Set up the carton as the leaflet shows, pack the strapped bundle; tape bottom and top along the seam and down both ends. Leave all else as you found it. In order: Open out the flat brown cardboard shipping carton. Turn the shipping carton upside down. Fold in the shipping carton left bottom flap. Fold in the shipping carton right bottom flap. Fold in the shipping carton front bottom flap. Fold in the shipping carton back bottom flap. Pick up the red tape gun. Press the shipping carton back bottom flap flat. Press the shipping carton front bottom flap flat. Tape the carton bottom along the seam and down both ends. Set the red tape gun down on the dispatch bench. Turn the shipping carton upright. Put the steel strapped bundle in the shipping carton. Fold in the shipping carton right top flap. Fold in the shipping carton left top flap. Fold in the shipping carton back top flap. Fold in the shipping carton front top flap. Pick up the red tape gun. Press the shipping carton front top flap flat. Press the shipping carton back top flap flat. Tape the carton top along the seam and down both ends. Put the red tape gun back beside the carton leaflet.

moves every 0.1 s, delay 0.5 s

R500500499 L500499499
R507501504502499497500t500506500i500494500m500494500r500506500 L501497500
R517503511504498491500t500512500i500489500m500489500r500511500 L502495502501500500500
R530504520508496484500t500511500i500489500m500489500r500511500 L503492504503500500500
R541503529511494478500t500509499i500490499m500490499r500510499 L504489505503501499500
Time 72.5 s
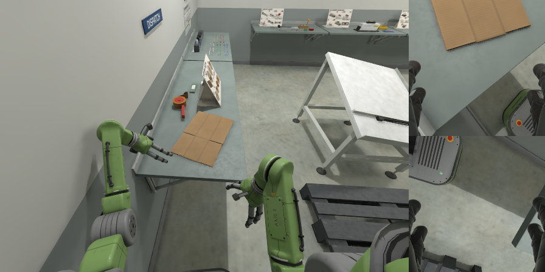C546 R536659312478598503461488592126t518426647i518574647m482574647r482426647e547625238 L446651374540584537572496431126t518574647i518426647m482426647r482574647e438628282

R548498535512492475500t500506500i500489500m500489500r500511500 L504487506503501499500
R549493538512492473500t500505500i500489500m500489500r500511500 L504487506504501499500
R546486538513491472500t500505500i500488500m500488500r500512500 L504487506504500499500
R543480537513491472500t500507500i500489500m500489500r500511500 L504486506504500499500
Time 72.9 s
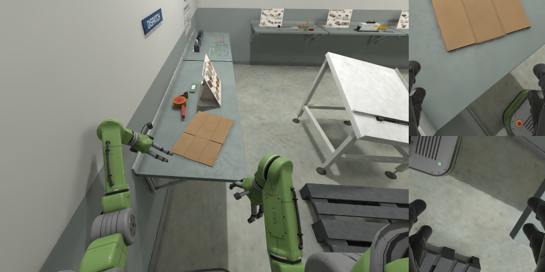C546 R541661316487599507459488590114t518435647i518565647m482565647r482435647e547625239 L446650375540583538572497430126t518574647i518426647m482426647r482574647e438628283

R540474537512491472500t500508500i500489500m500489500r500511500e500504512 L504486506503501499500
R536469537511491471500t500508500i500488500m500488500r500512500e499502512 L504486505503501499500
R531465536511490471500t500509500i500488500m500488500r500512500 L504486505504501499500
R527461536510490472500t500509500i500488500m500488500r500512500 L505486506504500499500
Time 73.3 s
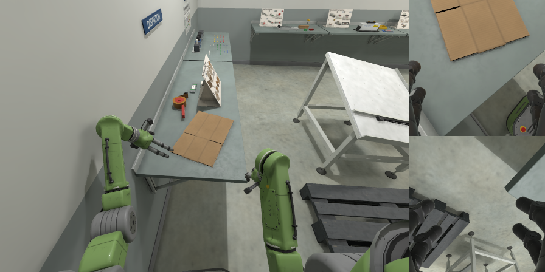C546 R561659331520595523445492583093t518443647i518552647m482552647r482448647e547628244 L448645378542581541571499429126t518574647i518426647m482426647r482574647e438626284

R522456535510490472500t500509500i500490500m500490500r500510500 L505486506504500499500
R516454534510489471500t500511500i500495500m500495500r500505500 L504486505504501500500
R510452533509489471500t500512500i500496500m500496500r500504500 L504486505504501500500
R504450532508489471500t500501499i500497499m500497499r500503499 L505486505503501499500
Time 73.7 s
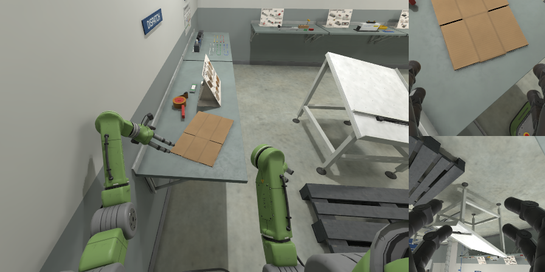C546 R577650346548579538434503575073t518452647i518540647m482540647r482460647e547630250 L449640381543579544570501429126t518574647i518426647m482426647r482574647e438625286

R497450531508489471500t500506499i500487497m500487497r500513497 L505486504503501499500
R492449530507488471500t500503500i500499500m500499500r500501500 L505485504504501499500
R486450529506488472500 L504486504504500499500
R480452527506488471500i500502500m500502500r500498500 L504486504504500499500
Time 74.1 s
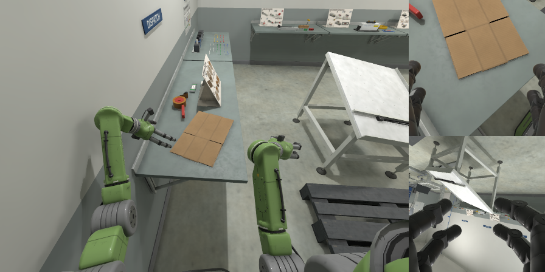C546 R588629363568545557429525565047t518466647i518528647m482528647r482472647e547632255 L451634384544575549570505428126t518574647i518426647m482426647r482574647e438623287

R474453525506488471500t500502500i500503500m500503500r500497500 L504485504503501499500
R469456524505488471500 L505485504503501499500
R465459523504488471500 L505485504504501499500
R461464521504488471500 L504486504504501499500
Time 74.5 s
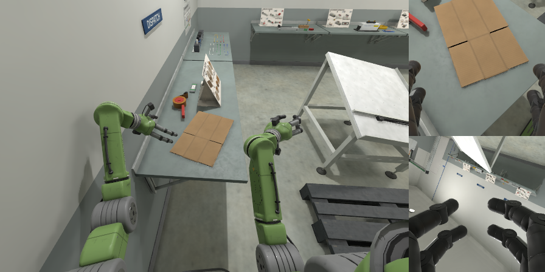C546 R588610375570514569433545559033t518471646i518520645m482520645r482479645e547632261 L453629386546573551569507428126t518574647i518426647m482426647r482574647e438622288

R463470517503489474500 L504487503503500499500
R469479512502491480500 L503490502502500499500
R480488506501494488500 L502493500502500500500
R491494501
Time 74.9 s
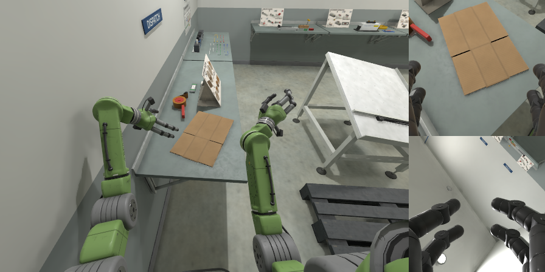C546 R576587389555479581450570552036t518474647i518525646m482525646r482475646e546632267 L456622389548569554568510428126t518574647i518426647m482426647r482574647e438620290

hold
hold
hold
hold
